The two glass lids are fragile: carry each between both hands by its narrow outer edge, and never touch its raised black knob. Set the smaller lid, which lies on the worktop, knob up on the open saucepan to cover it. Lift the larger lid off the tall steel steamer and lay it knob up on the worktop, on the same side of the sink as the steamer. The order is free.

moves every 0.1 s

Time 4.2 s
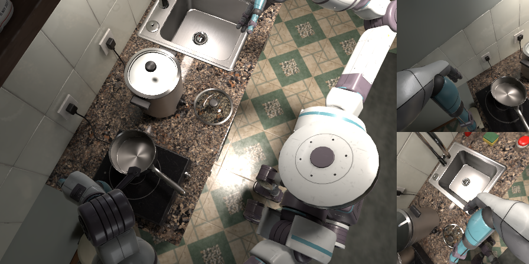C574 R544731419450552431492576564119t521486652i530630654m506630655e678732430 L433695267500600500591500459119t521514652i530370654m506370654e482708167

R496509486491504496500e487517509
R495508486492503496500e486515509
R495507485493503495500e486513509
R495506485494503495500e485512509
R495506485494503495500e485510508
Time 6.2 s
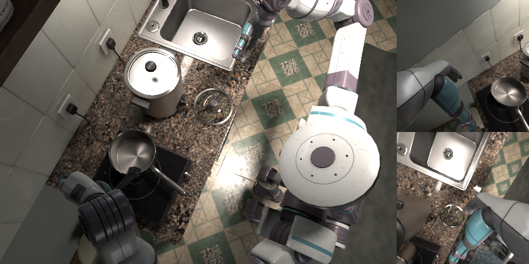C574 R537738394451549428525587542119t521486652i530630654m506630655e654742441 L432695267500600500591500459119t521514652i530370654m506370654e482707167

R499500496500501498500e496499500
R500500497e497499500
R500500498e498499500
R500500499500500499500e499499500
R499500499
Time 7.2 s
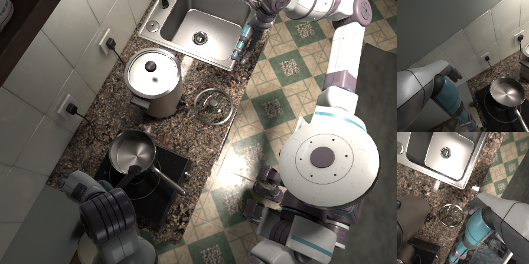C574 R537738393452550428528586542119t521486652i530630654m506630655e653742442 L433696268501600500592499460119t521514652i530370654m506370654e482707167

R499505500 L523517526502491492500
R498507501 L529521532503489490500
R497508500 L533524536503487489500e492495517
R498508500 L532524536503486488500e492493519
R498507499 L532524536504486488500e491495520
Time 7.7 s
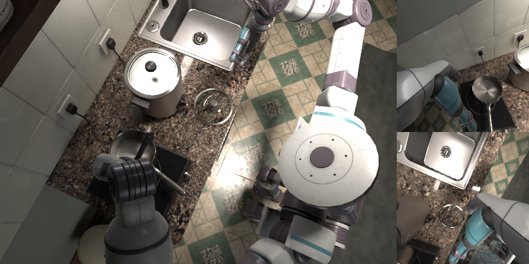C574 R536742393452550428528586542119t521486652i530630654m506630655e653742441 L450707285519598508597483481119t521514652i530370654m506370654e478705175

R498507500 L532524536504487487500e490497521
R498508499 L531525536504487487500e490498521
R498508499 L530526536504486487500e490498522
R498507500 L530526536504486488500e490499523
R498507500 L531526535504486488500e490501523
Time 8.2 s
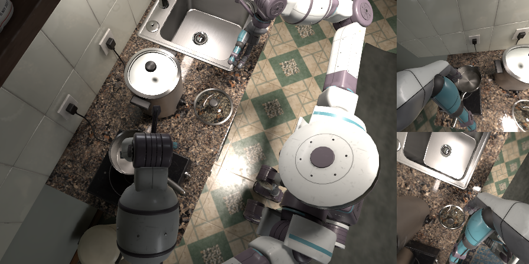C574 R535746392452550428528587542119t521486652i530630654m506630655e654743441 L466720304535591521593463503119t521514652i530370654m506370654e473704185

R498508500 L530526534504486487500e490503522
R498508500 L529527534504486487500e490504522
R498507500 L527527534504486487500e491503522
R498507500 L528527533504486488500
R498508499 L528528532504486488500
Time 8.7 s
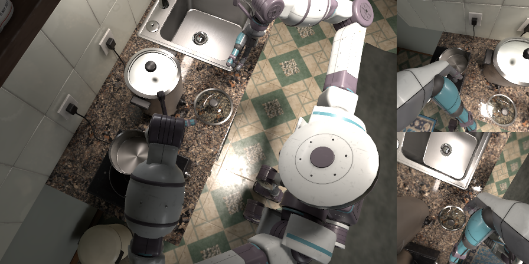C574 R534750392452550428528587542119t521486652i530630654m506630655e654743441 L482733321547580536580444522119t521514652i530370654m506370654e469706196

R498508499 L527528532504486488500
R497509499 L526530532504486487500
R497511499 L525532531504486487500e492510519
R496515499 L523535530504486487500
R496519499 L522537528504486488500
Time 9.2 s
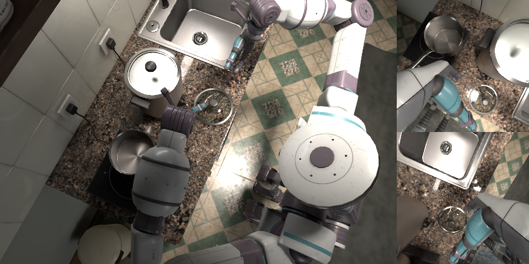C574 R532755392452550428528586542119t521486652i530630654m506630655e655744441 L494747336552568552561428534119t521514652i530370654m506370654e464711207

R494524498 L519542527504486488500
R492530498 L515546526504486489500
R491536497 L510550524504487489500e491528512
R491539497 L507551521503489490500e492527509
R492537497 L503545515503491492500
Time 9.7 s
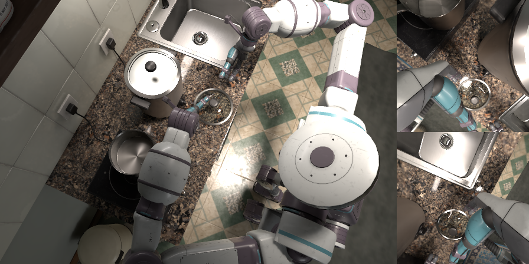C574 R528772390452550428528587541119t521486652i530630654m506630655e656745441 L502772351550554568535416541119t521514652i530370654m506370654e459723215

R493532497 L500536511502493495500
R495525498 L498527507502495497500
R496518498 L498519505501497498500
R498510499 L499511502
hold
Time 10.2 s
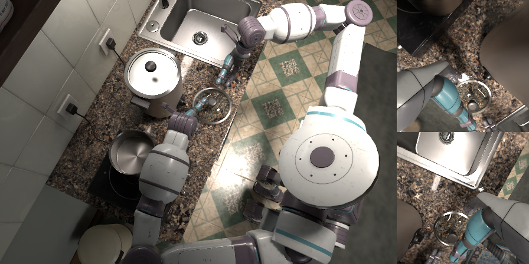C574 R526782389452550428528587541119t521486652i530630654m506630655e655747441 L501782354548550572528413541119t521514652i530370654m506370654e458732216

hold
hold
hold
R491497504500497500500 L496497502500497500500
R482495508500494500500 L492495505500494500500
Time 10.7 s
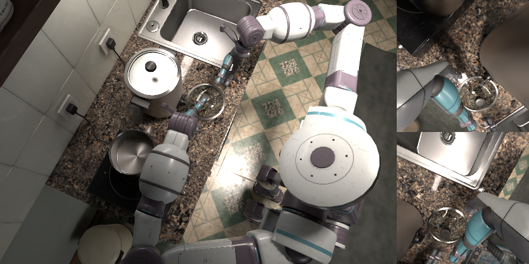C574 R524781390454550427527587542119t521486652i530630654m506630655e654747441 L501781354546550573527413542119t521514652i530370654m506370654e458732216

R475496511500492500500 L489496507500492500500
R474500511500492500500 L488500508500492500500e501492504
R478503509500494500500e477501506 L491502506500493500500e502489501
R485504507500496500500 L494503504500495500500e502487502
R493501504 L497501502500497500500e501491500
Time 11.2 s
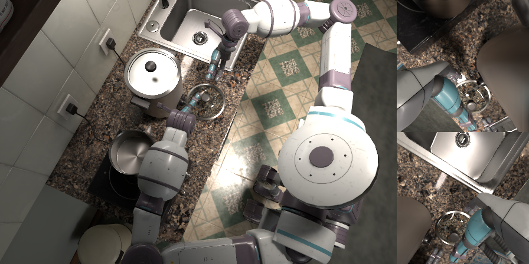C574 R514782395462550422522587545119t521486652i530630654m506630655e641748445 L496782357538550578522413545119t521514652i530370654m506370654e458727217

R498501501500499500500e497501501 Le500496500
hold
hold
L499499500
hold
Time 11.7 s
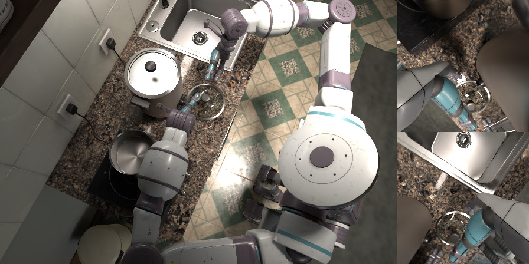C574 R514782395463550422522587545119t521486652i530630654m506630655e640748445 L495782357538550578522413545119t521514652i530370654m506370654e458726218

hold
hold
R500500500
L500500499
hold
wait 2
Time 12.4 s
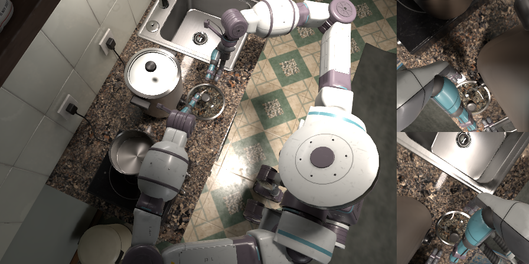C574 R514782395462550422522587545119t521486652i530630654m506630655e640748445 L495782357538550578522413545119t521514652i530370654m506370654e458726217

R498503500 L499503502
R496505499 L499505503
R496508498 L500508503e500499504
R497509498 L500509503e500498503
R499509499 L501508502e500499503
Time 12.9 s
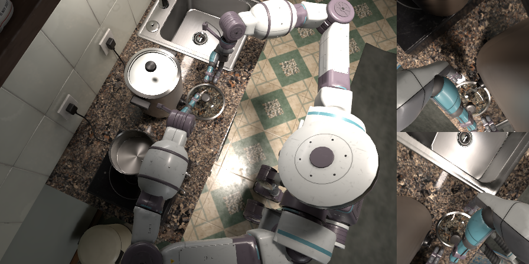C574 R512785394463550422522587545119t521486652i530630654m506630655e639749445 L495785358538550578522413545119t521514652i530370654m506370654e458726218

R500507499 L501507501e500499502
R500506500 L500506500
R500505500 L500506500
R500504500
hold
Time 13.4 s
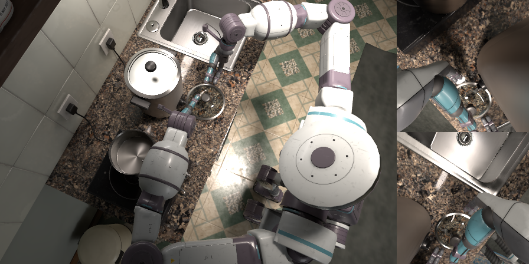C574 R513787394462550422522586545119t521486652i530627654m506629655e639749445 L496787358538550578522414545119t521514652i530372654m506370655e458727219

Ri500503499
Rm500502500 Li500498499
Ri500505499 Lm500499500
R499501498m500503500 L500501502i500497499e501496502
R498498496i500506498 L501499505e502489505
R497498493m500503499 L503498507i500497499e502486506
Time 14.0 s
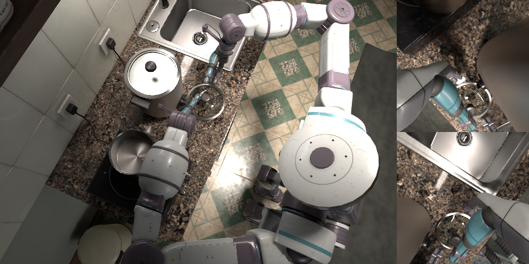C574 R512786393462551423522586546119t521486652i530629654m506630655e639749445 L496787359537551578522414546119t521514652i530371654m506370655e459724220

R495498492 L504499509e503483510
R496500493i500501500m500499500 L503499507e503485508
R498499495 L502499504i500499500e502490504
R499498496i500499500 L501497503e501495503
R498496497m500497501 L501496502m500502500
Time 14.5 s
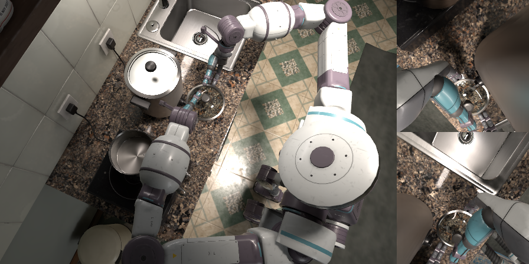C574 R511786391463550422522586545119t521486652i530632653m506633654e637749445 L497786362538550578522414545119t521514652i530370654m506367654e460718223

R499495496i500498501 L502495503
R500494496m500495501 L504494503m500505501e502491502
R502492495m500493501 L507492503m500506501e505481503
R505490494 L510490501m500508502e509470503
R509489493m500490502 L513489500m500510502e511466502
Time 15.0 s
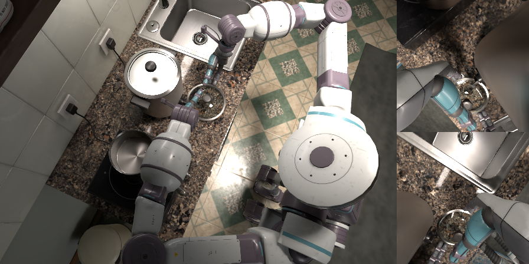C574 R512783390463551422523586546119t521486652i530630653m506636653e637748445 L499783362538551577522414546119t522514652i530370653m506363653e462711224

R513489492499500501500m500489502 L515488499m500512503e513464502
R511491493m500488502 L513491499m500513503e511472502
R506495495m500487502 L508494500m500514503e506485500
Rm500486502 Lm500514503e501497499
R498500497m500485502 Lm500515502
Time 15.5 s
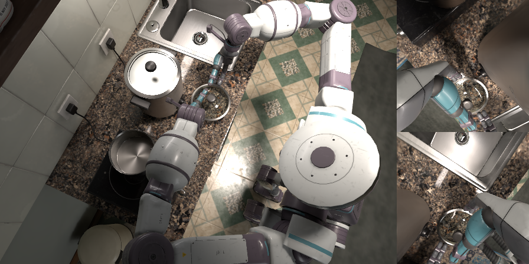C574 R517780388463552423522586547119t521486652i530630654m506635653e640748445 L503780361537552577523414547119t521514652i530370653m506365654e466699225

Lm500515502
Rm500485503 Lm500515502
Rm501484503 Lm500515502
Lm500516502
Rm501484503
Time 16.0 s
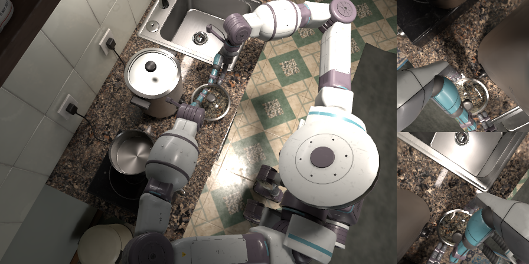C574 R517780389463552423523585547119t521486652i530630654m506632654e640748445 L503780360537552577523415547119t521514652i530370653m506367654e466699225

Rm500484503 Lm500516503
L502500503m500516503
Rm500483502 Lm500517503
hold
Rm501483502
Rm501483502 Lm500517502
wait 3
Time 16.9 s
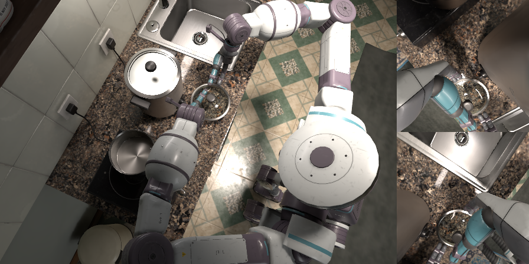C574 R516780389463553423523585547119t521486652i530630654m506631654e640747445 L503780360537553576523415548119t521514652i530370653m506369654e466699225

R498498495m500483502 L502497504
R498492495e501501500 L503492504m500517502e499498498
R498484495m500482502e500498499 L503484504e499493497
R498476495e499494499 L503476504504500499500e499488496
R498471495m501482502e498491499 L502470504e499488495
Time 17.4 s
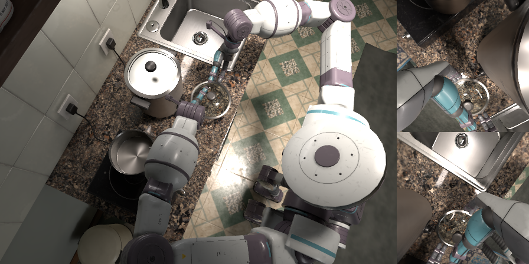C574 R517772389463553423523585547119t521486652i530630654m505631654e639746445 L503773360537553576524415547119t521514652i530370653m506369654e467695225

R498468495e498490499 L502468504e499489495
R497472495497500502500e499489499 L502472504503499499500e498491496
R498476495e500488499 L503476505m500518502e498492497
R498480495e501489498 L503479505e498493497
R498480495497501502500e501489498 L503480505e498494497
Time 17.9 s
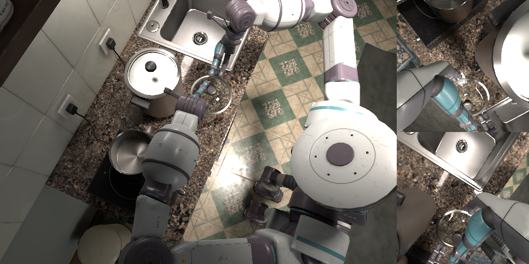C574 R517759389463553423522585548119t521486652i530630654m506630654e637740444 L503760360537553576524415547119t521514652i530370653m506370654e467688223

R497481495e501489498 L502481504e498494497
R497481495e500490498 L502480504e497496497
R497483495e500490497 L502482504m499517502e497496497
R498490495497500501500e501493497 L502490505503500497500e497499498
R498498495e500501498 L503498505e497504499
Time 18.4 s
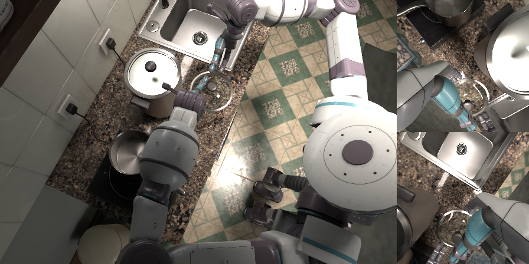C574 R517752389463553424522585548119t521486652i530630654m506630654e636735443 L503752360537553576524415547119t521514652i530370653m505370654e467683223

hold
hold
Lm500517502
Rm500484502 L503499504
hold
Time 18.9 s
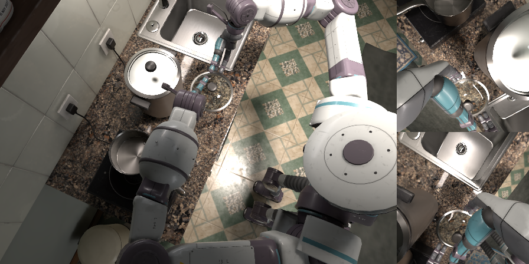C574 R517752389463553424523585548119t521486652i530630654m506630654e636736443 L503753360538553576523415547119t521514652i530370653m505370654e466684223

hold
R498489495496502502500 L501488504503501498500m501517502
R499476492496504502500 L500475501503502498500
R498462483497506502500 L495461493504504498500
R495457471497507501500 L491456482504506498500
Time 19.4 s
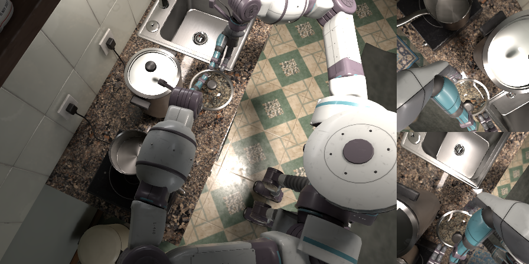C574 R517742386459553425525585546119t521486652i530630654m506630654e633735444 L501742358541552575525415546119t521514652i530370653m506371655e467682220

R489461458497507502500 L485461468503507498500e505499460
R484473449497506502500 L482473459503506498500m500515502
R481486443497505502500 L480486454503505498500m499513502
R479493444m500486502 L480494454503504498500
R482497457497502502500m500487502 L485498466m499512502e506514463
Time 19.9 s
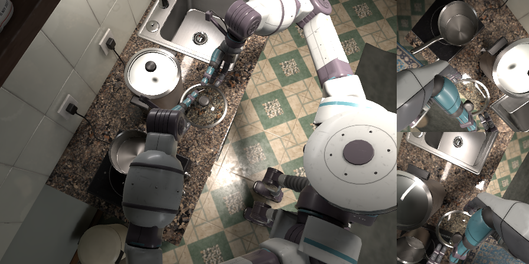C574 R509733363453553429529585544119t521486652i530630654m505628655e610736443 L491733336548552571529415543119t521514652i530370653m506372655e470685198

R486498473497502502500 L490499481502502498500e504509477
R490499484497502502500m501487502 L495499491m500512501e503505485
R491500486m501487502e488498498 L495500494502501499500
R490499484e495488501 L493500492m500512501
R489498482497502502500m501488502e500474502 L492500490502501498500
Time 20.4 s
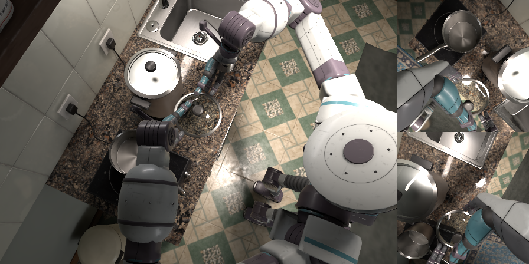C574 R505733356452552430530585543119t521486652i530630654m506630655e600735442 L486733329549552570530415543119t521514652i530370653m506370655e472687189

R489498482e506463504 L493500489
R489498484e509457504 L493499491
R488499486497502502500m500487501e509453502 L492500492502501498500
R487499486e505453499 L490500493
R485499486498502502500e503455498 L489501493502501498500
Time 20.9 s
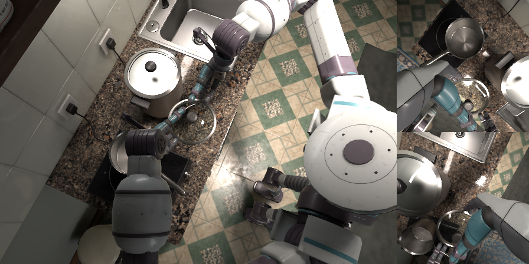C574 R500733349450552431531585542119t521486652i530630654m506631655e602713443 L480733323551552569531415542119t521514652i530370653m506370654e473689184

R485498486498502502500e500456495 L488501492e501507495
R485497485498502502500e498457493 L488499492503501499500
R486499485498502502500e497457491 L489500492503501499500
R481499483498502502500e493453488 L484500490502502498500
R474498481498503502500e486447482 L477499488502502498500
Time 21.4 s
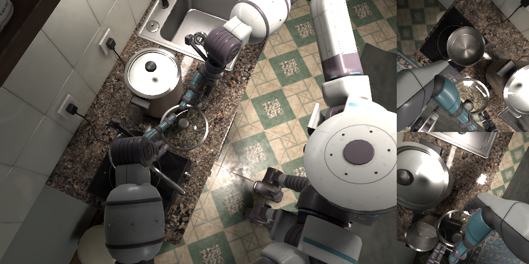C574 R493733344449552431531586541119t521486652i530630654m506630654e600691439 L474733318552552568532415541119t521514652i530370653m506370654e474691180

R469498480498504502500e481445477 L472500487502502498500
R464498478499504502500e476446473 L466501485502502498500
R456497476499505502500e467447466 L458501484502503498500
R450499475498505502500e460453462 L451501484502504499500
R446500475498505502500e458460461 L447501484502504499500
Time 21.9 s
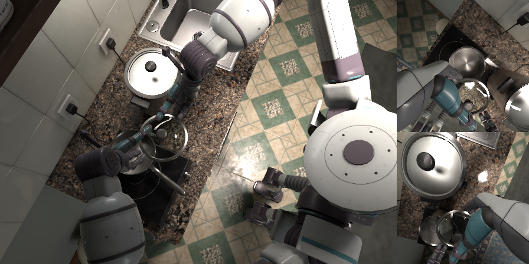C574 R472733333445552435535585539119t521486652i530630654m506630654e586665424 L451733309557552564534414539119t521514652i530370653m506370654e474695179

R445500476499505503500e458468461 L446502485502504499500
R446502477499506503500e457476460 L447504486502504498500m500512501
R452504479498505502500e461484464 L453507487502504498500
R459504482498504502500e467489470 L462507490502503499500
R469506486498504503500e475494478 L473509493
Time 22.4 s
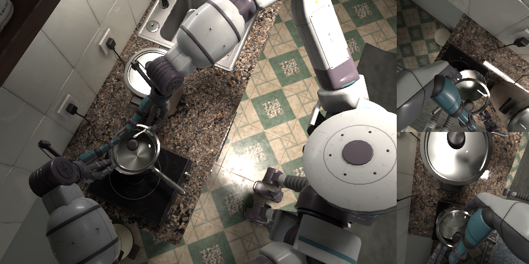C574 R451735325441552439537585537119t521486652i530630654m506629654e565653406 L428735301561551560536414536119t521514652i530370653m506371654e471697184

R480508490e483497485 L485510497m501511502
R489508494 L494509500501500499500
Rm500488502
R497500497
Rm500489502
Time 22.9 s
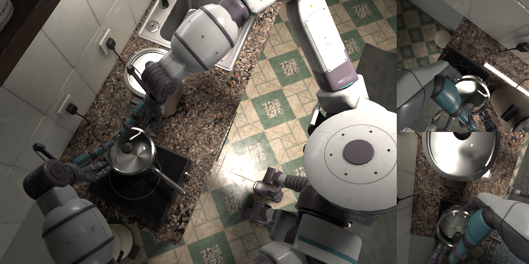C574 R446738323439552440537586536119t521486652i530630654m506630655e561653402 L423738300561552560537415536119t521514652i530370653m506370654e470699186

hold
R497499497m500489501 L503501503
R497507499 L503509505
R497515501 L503517507m500511502
R497518501e496505500 L503520507
R497515499e497501498 L503516505
